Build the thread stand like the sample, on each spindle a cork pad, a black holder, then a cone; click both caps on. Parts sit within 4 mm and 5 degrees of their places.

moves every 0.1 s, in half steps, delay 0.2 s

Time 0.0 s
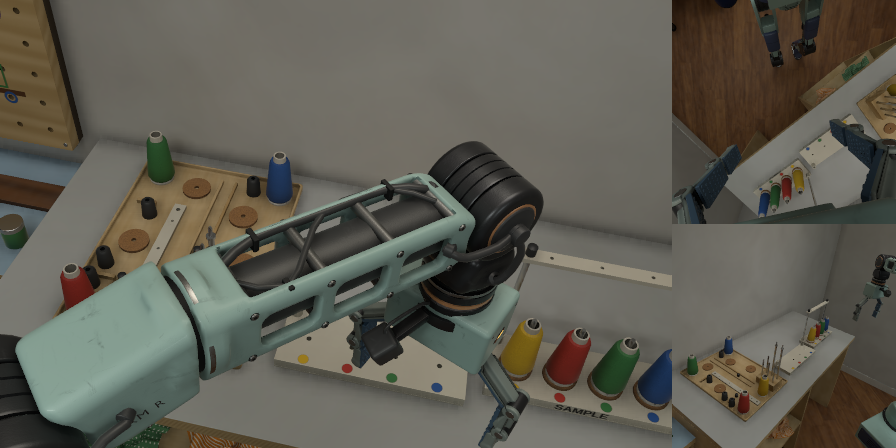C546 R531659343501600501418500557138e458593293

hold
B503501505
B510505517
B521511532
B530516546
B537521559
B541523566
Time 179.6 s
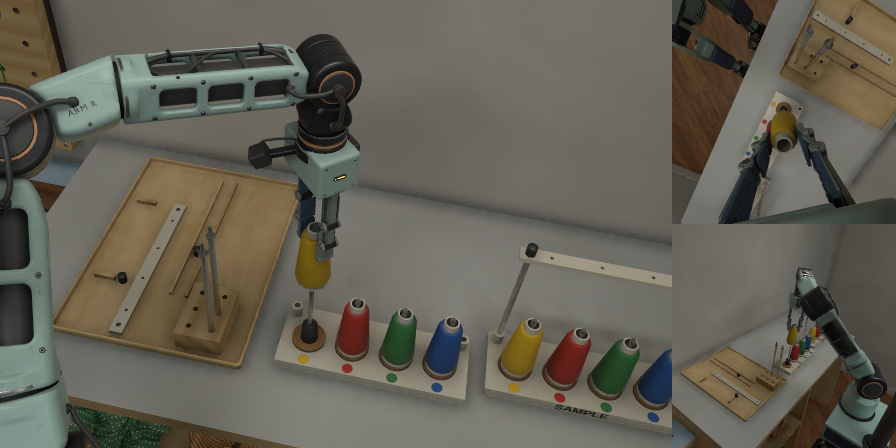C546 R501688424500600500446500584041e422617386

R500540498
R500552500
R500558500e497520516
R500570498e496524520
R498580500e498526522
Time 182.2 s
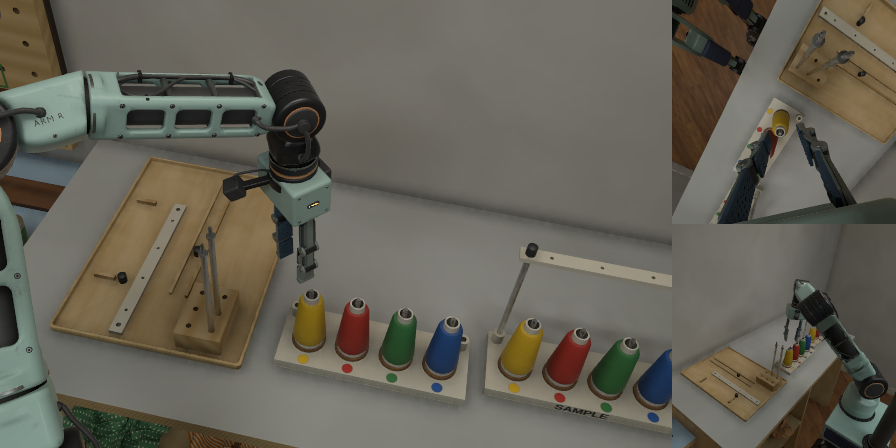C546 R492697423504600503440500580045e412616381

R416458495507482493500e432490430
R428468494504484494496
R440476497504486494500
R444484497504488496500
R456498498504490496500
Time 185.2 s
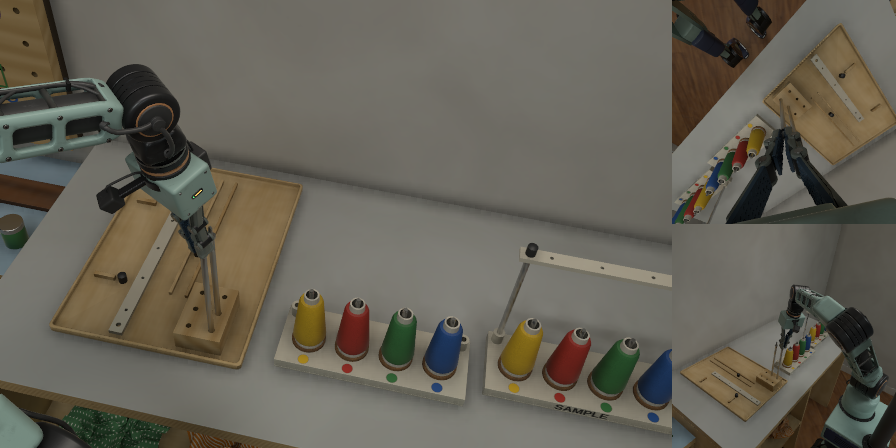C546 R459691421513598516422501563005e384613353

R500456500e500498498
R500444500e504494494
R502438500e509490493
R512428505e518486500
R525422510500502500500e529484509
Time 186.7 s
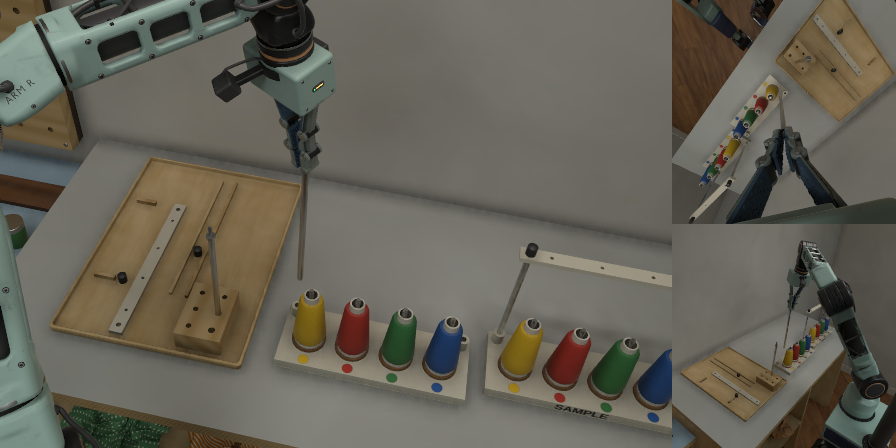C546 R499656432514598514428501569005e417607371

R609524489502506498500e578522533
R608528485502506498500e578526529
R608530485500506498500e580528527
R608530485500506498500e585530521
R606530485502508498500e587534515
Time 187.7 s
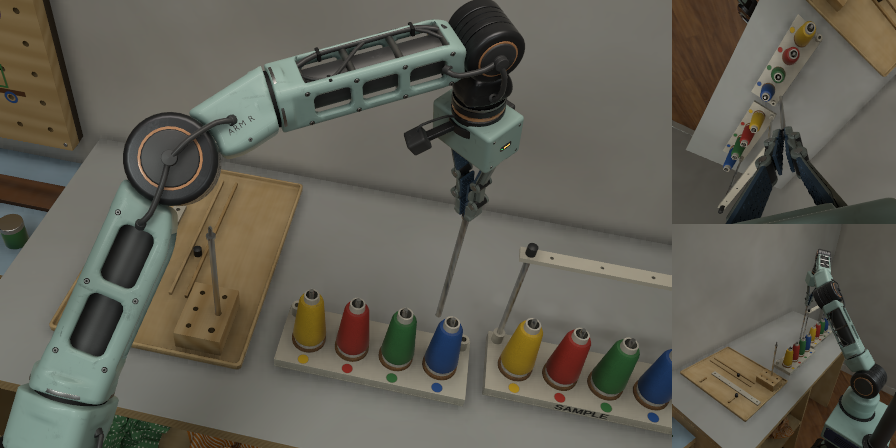C546 R555669426515598512436500577005e464622385

R541526493
R524524498
R510516501
R502504500
hold
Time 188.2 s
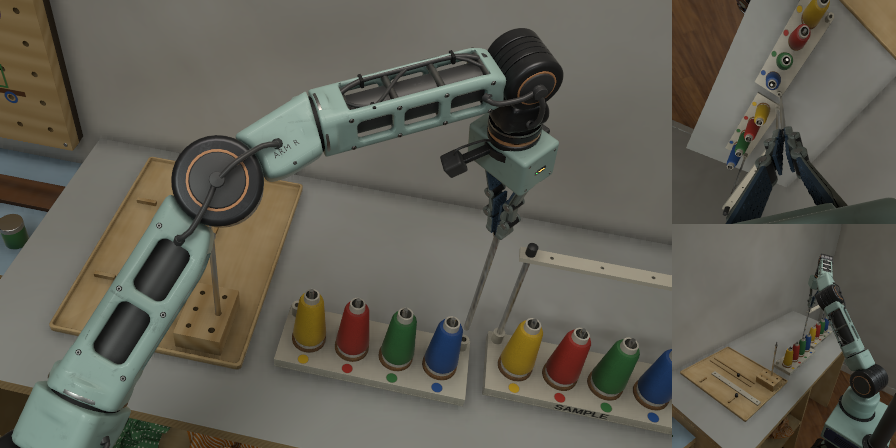C546 R566676425516598513438500578005e476628384

hold
R498506496
R495512492
R493512491
R495510494e489504509
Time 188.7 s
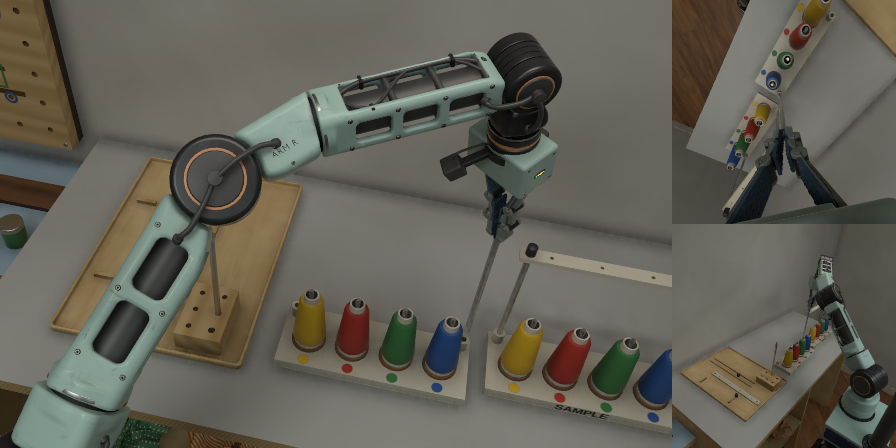C546 R566677424517598513438500578005e475628384

R498512498e495508510
R502514500
R504514500
R502514500
R502512502
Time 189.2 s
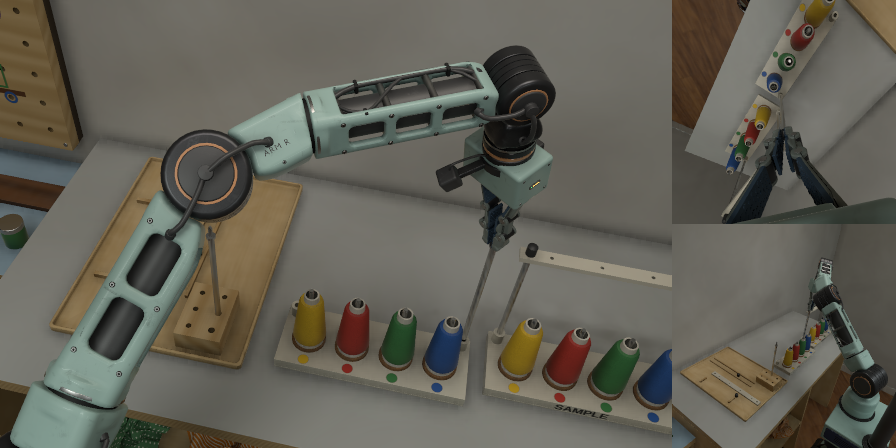C546 R566681423517598513438500578005e472628386

R500508502
hold
R500502500
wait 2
R500508502498500500500
R500518502
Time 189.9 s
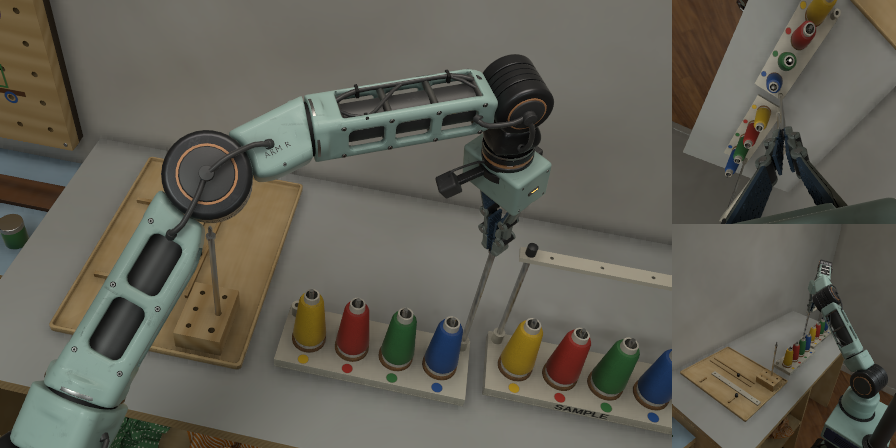C546 R566683423516598513438500578005e472629386

R500526502
R500528502
R500528500
R500524500500500502510
R500514500500500500508
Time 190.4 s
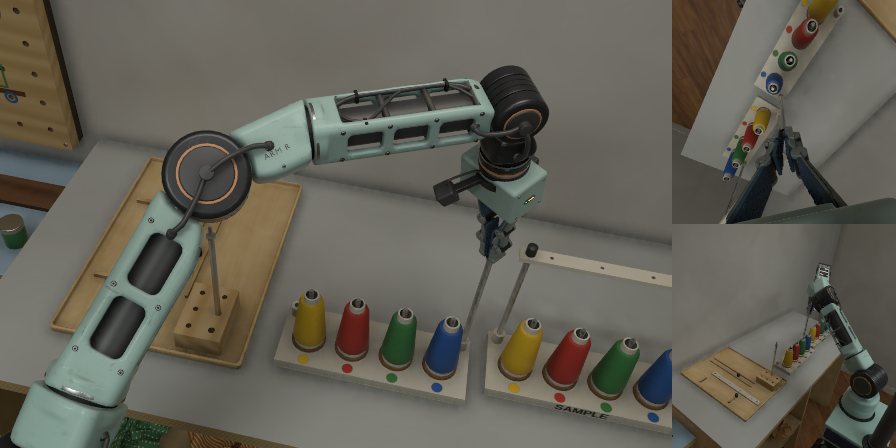C546 R566688424517598512438501578005e472630388

hold
hold
hold
hold
hold
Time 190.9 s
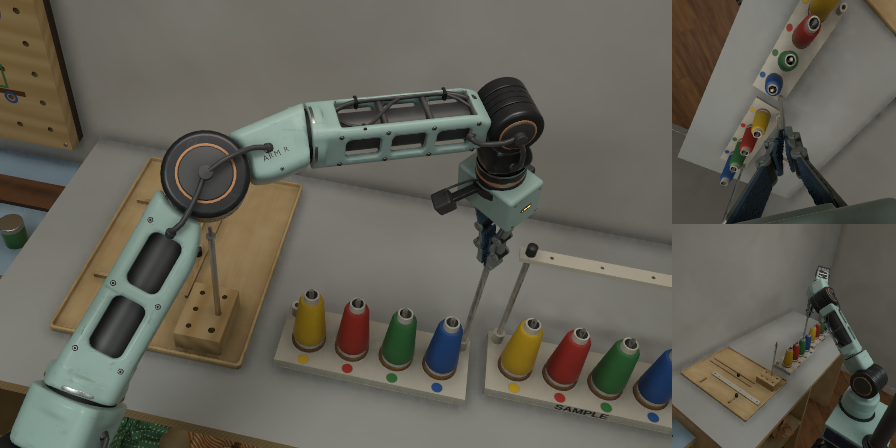C546 R566691424517598512438501578005e471631389

hold
hold
hold
hold
hold
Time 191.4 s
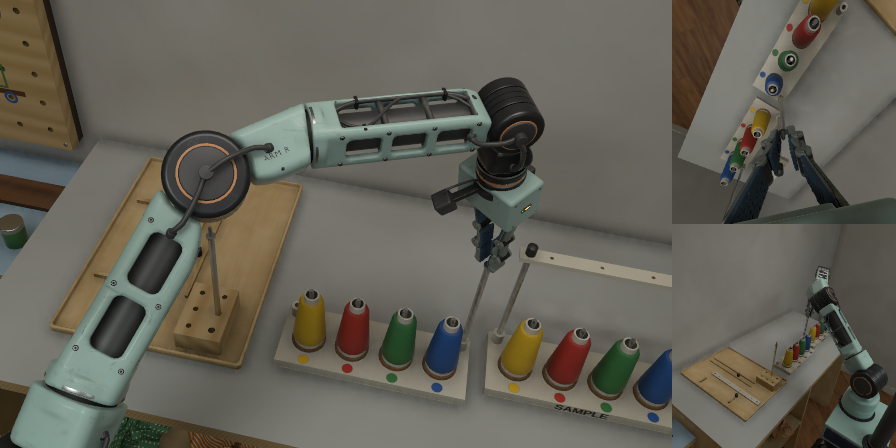C546 R566692424516598512438501578014e471631389

hold
hold
hold
hold
hold
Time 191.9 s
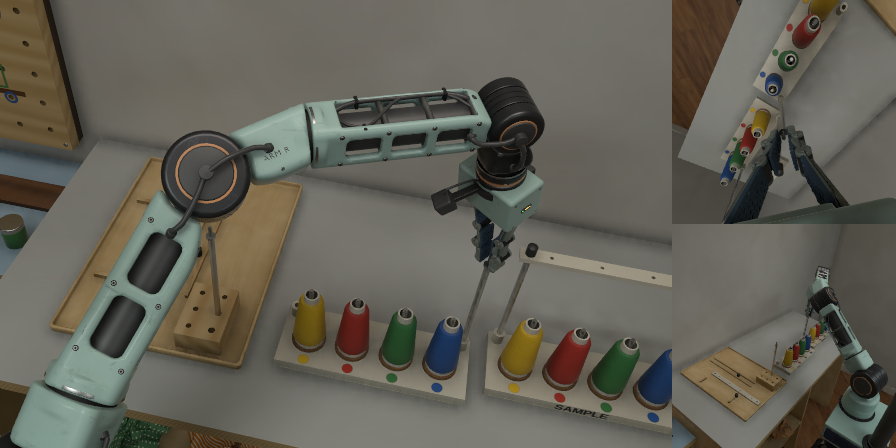C546 R566692424516598512438501578014e471631389

hold
R500480500500500500511
R496460500
R482452500500500502500
R464460501
R447474506498498502500e457480506
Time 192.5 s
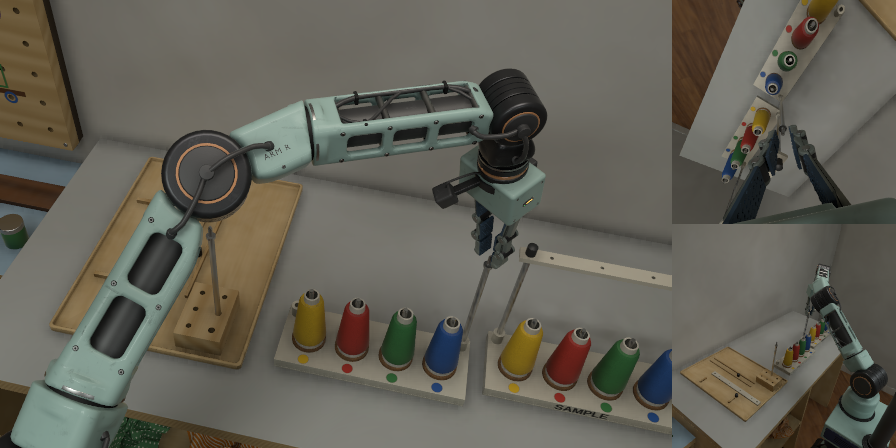C546 R566687424517598512438501578025e471630387

R435486507496496504500e445482509
R423496508e435476509
R413498507498498504500e425472504
R401498508496496506500e420472499
R399498507496496506500e420474495
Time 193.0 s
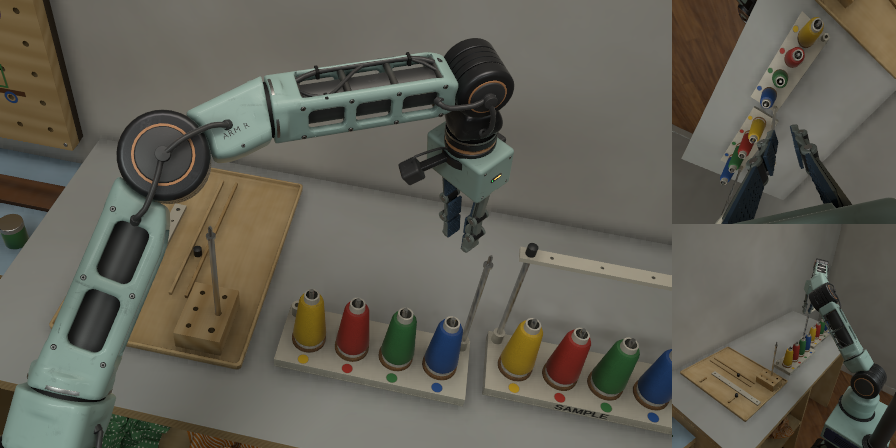C546 R551681425514598511436501577025e459623388

R399500507496496506500e423478489
R395500507494496505500e425480486
R395498507494496505500e427482482
R395498509496496506500e429484480
R397498509496496506500e434486478
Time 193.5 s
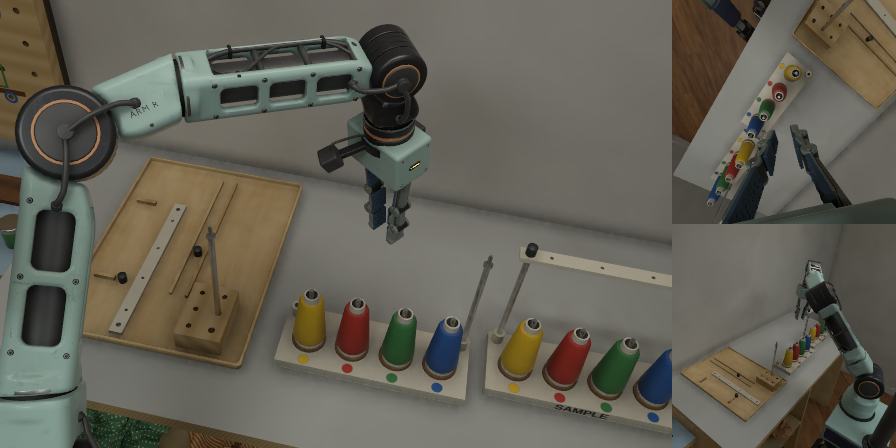C546 R523681427510599508434501575025e436616385

R395500509495496508500e436488476
R395500507495496508500e440492475
R399498507496496506500e442494473
R401498508496496506500e444496473
R407500508496496506500
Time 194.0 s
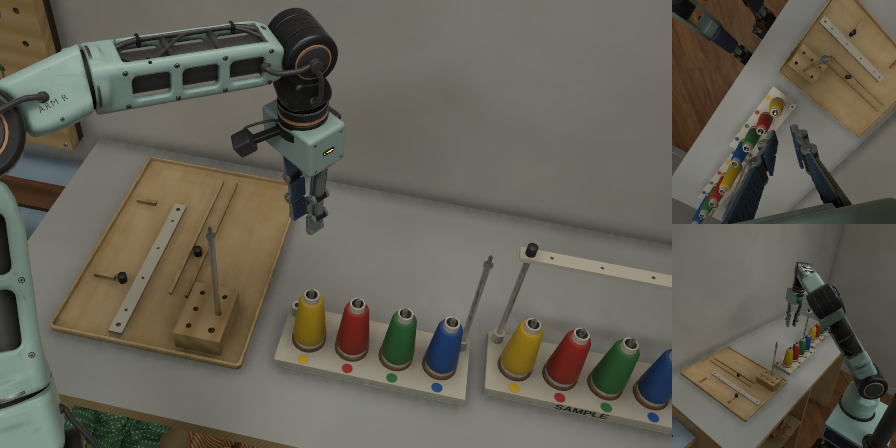C546 R494680428505600505431500572025e417612378

R419500507496496504500
R433500504496496504500
R442504503
R448510504498498504500e475506490
R459516505
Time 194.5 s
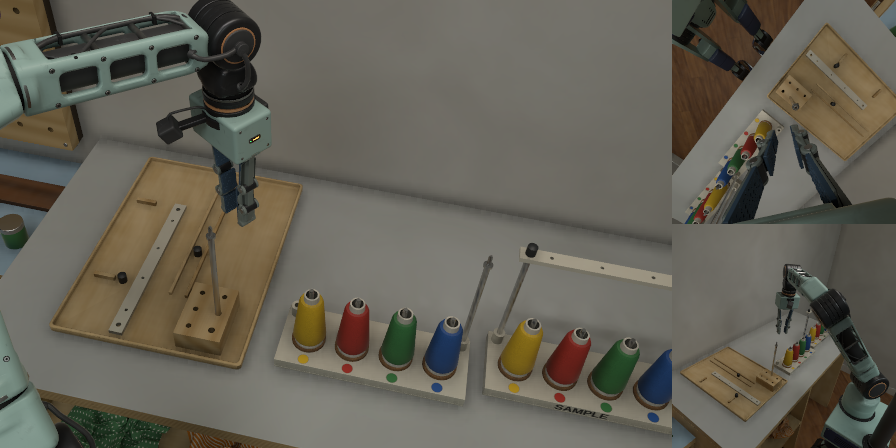C546 R471680430502600501428501570025e404611371

R476518504
R488512501
hold
hold
hold
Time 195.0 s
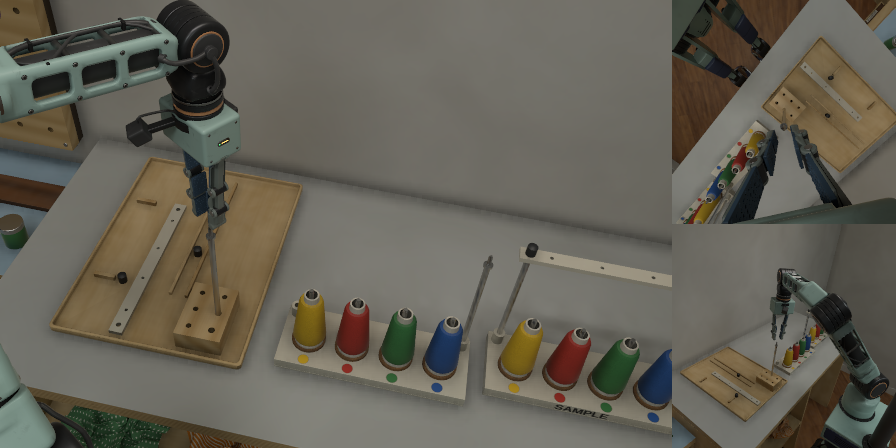C546 R462684431501600500428500569025e399613369

R500510500
R500522500
R500528500
R500528500
R500524500
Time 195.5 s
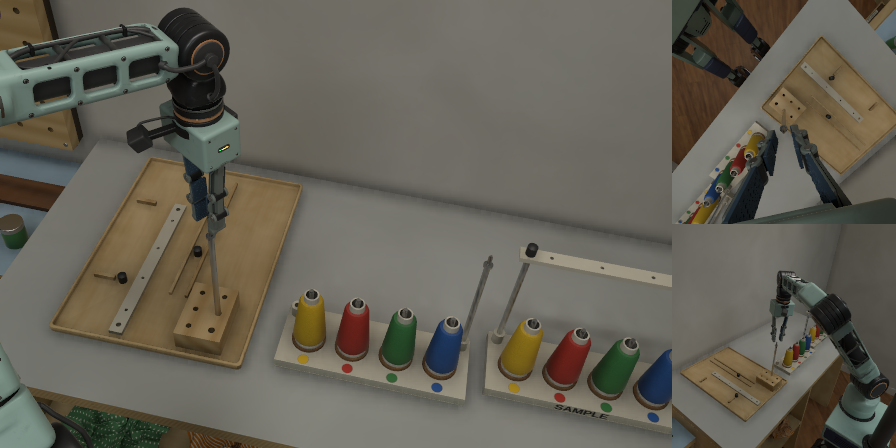C546 R461687431500600500427500569025e399613369

R500520500
hold
hold
R500500498
R500500498498500500475
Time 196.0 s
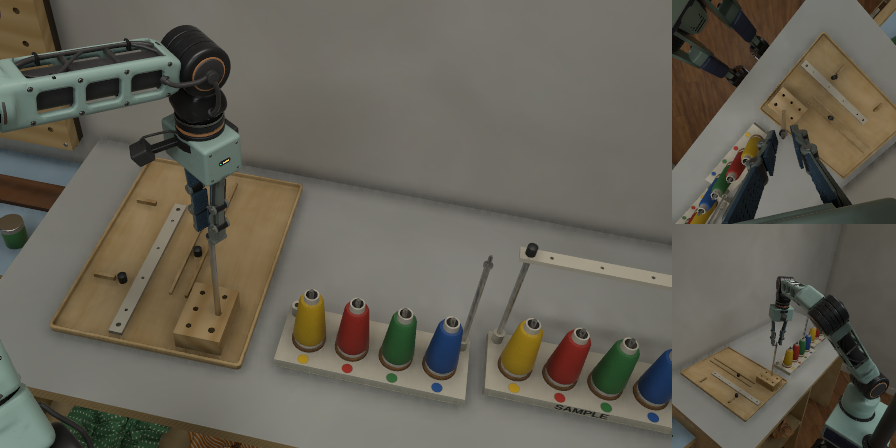C546 R461692431500600500428500569025e398614370

hold
R500500500500500500500
R500500500
hold
hold
